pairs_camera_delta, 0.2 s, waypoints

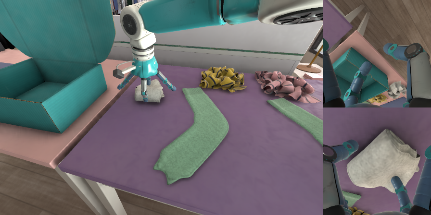R -50 -61 488, 1 68 74, 4 -74 68, 71, tips 0 -43 123, 94 0 110, 0 42 123, -92 0 112. L -296 -39 40, -1 78 62, -16 61 -77, 30, tips 0 22 123, 95 0 110, 0 -21 123, -93 0 111. Base. Head -10 38. Camera 1095, 0 -79 -62

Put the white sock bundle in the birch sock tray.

R: position x=+1 y=+4 z=+4 grip=+1 thumb thumb_x=+0 thumb_y=+0 thumb_z=+0 index index_x=+3 index_y=+0 index_z=-3 middle middle_x=+0 middle_y=+1 middle_z=+0 ring ring_x=-4 ring_y=+0 ring_z=-4 | L: position x=+0 y=+0 z=+0 rotation rx=+0.1 ry=+0.0 rz=+0.0 grip=+1 index index_x=+1 index_y=+0 index_z=-2 middle middle_x=+0 middle_y=+0 middle_z=+0 ring ring_x=-3 ring_y=+0 ring_z=-3 | base forward=+0 left=+0 turn_left=+0.0 | head pan=+0.2 tilt=+0.0
